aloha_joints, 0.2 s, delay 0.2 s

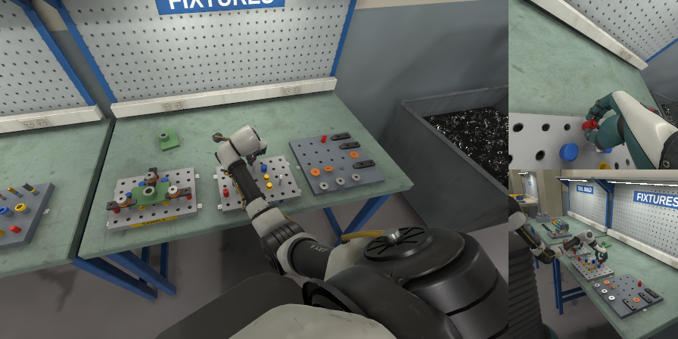R joints 25 2 79 -24 -77 44, 556 -316 915, 0 0 -100, 71 -70 0, 13, tips 15 32 124, 24 60 125, 6 60 125, -10 43 56, -22 42 51. Torso joints 437. Base. Head -30 50. Camera 60 -42 1535, 56 -32 -77, -50 -87 0
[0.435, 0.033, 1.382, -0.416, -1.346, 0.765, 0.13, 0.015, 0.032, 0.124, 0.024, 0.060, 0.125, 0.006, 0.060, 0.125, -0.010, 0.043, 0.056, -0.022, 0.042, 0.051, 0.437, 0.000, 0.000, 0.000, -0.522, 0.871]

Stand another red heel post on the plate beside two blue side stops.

[0.428, 0.033, 1.370, -0.419, -1.327, 0.773, 0.00, 0.015, 0.041, 0.122, 0.023, 0.055, 0.124, 0.006, 0.055, 0.123, -0.010, 0.043, 0.056, -0.021, 0.042, 0.051, 0.437, 0.000, 0.000, 0.000, -0.522, 0.871]
